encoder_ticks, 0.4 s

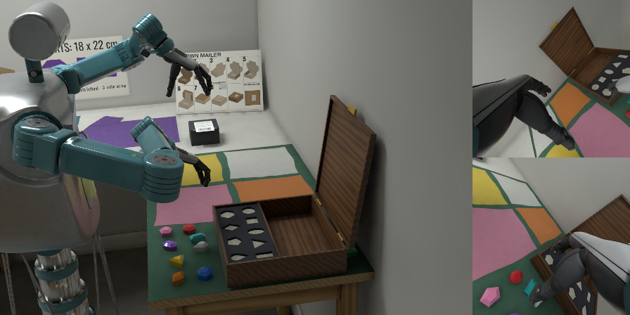R joints 80 31 -89 128 39 -88 83, 408 -51 168, 0 0 -100, 97 23 0, 93, tips 15 -7 124, 21 100 126, 4 101 125. L joints 99 37 -62 115 73 -98 58, 460 119 395, 0 0 -100, -97 24 0, 96, tips 15 12 123, 21 -106 124, 4 -106 125. Torso joints 369. Base. Camera 233 -1500 899, 20 89 -41, 97 -24 -5
2956,2396,1034,3499,2494,1048,2995,93,15,-7,124,21,100,126,4,101,125,3178,2470,1338,3357,2877,930,2711,96,15,12,123,21,-106,124,4,-106,125,369,0,0,2048

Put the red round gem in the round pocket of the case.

2910,2379,982,3462,2415,1085,3014,59,15,8,124,21,85,126,4,84,125,3179,2470,1338,3356,2877,929,2711,96,15,12,123,21,-106,124,4,-106,125,369,0,0,2048
